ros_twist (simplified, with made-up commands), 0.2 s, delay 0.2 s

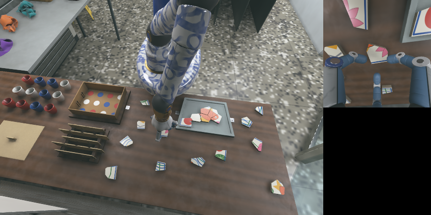R 378 60 43, -1 -1 -100, 61 79 -1, 50, tips 0 -33 134, 28 16 134, -28 16 134. Base. Camera 684 108 753, -52 -8 -85, -15 99 0

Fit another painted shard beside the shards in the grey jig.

twist: {linear: {x: 0.104, y: -0.235, z: -0.006}, angular: {x: 0.01, y: 0.01, z: 0.34}}
gripper: {position: 0.050}
thumb: {thumb_x: 0.000, thumb_y: 0.000, thumb_z: 0.000}
index: {index_x: 0.000, index_y: 0.000, index_z: 0.000}
middle: {middle_x: 0.000, middle_y: 0.000, middle_z: 0.000}
cmd_vel: {linear: {x: 0.000, y: 0.000}, angular: {z: 0.00}}
